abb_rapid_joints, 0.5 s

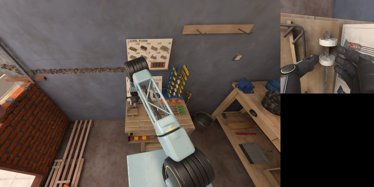R joints -16 68 -8 89 15 12 6, 817 120 49, 23 -2 -97, 97 -12 23, 43, tips 0 -34 176, 30 31 178, 0 32 178, -30 32 178. Torso joints 728. Base. Camera 19 191 1078, 67 -11 -74, -16 -99 0
MoveAbsJ [-16.2,67.6,-8.2,88.7,15.1,11.7,6.2], vmax, fine, tool0;
g_MoveTo 42.6;
Set_thumb [0.0,-34.3,175.6];
Set_index [30.3,31.4,178.1];
Set_middle [0.0,31.6,178.2];
Set_ring [-30.3,31.7,178.3];
Set_torso [728.1];
Set_base [0.0,0.0,0.0];

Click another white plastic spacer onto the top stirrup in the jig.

g_MoveTo 24.7;
Set_thumb [0.0,-25.1,174.0];
Set_index [30.3,25.2,177.0];
Set_middle [0.0,25.7,176.8];
Set_ring [-30.3,25.1,177.2];
